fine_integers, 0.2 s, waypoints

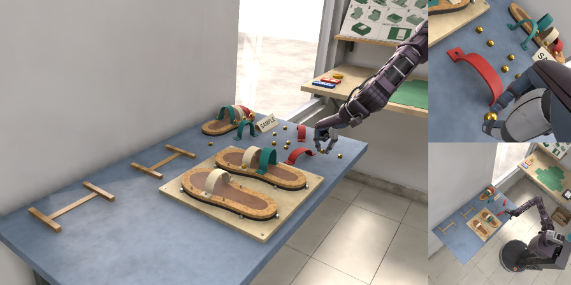R 492 -206 35, 2 0 -100, 98 -17 2, 3, tips 13 27 105, 14 48 106, 6 37 58, -8 34 52, -18 33 47. Base. Camera 339 784 513, 41 -80 -44, -89 -46 2
49202,-20593,3497,23930,20115,197,284,1275,2689,10464,1375,4772,10550,570,3693,5820,-821,3364,5188,-1804,3341,4656,0,0,0

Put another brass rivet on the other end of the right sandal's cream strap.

57764,-13781,5948,23909,20115,183,0,1339,3218,10331,1453,4244,10375,568,3691,5769,-825,3417,5139,-1787,3337,4644,-28,-32,-1
